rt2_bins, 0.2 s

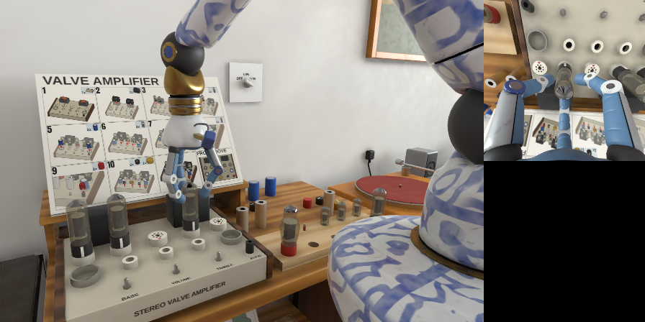R 447 268 947, 0 -1 -100, 45 89 -1, 38, tips 0 -27 146, 23 13 146, -23 14 146. Base. Camera -84 456 1151, 84 -48 -25, -49 -87 1

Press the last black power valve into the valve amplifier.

0 128 128 153 128 128 128 185 128 128 128 129 129 128 128 128 128 128 128 128
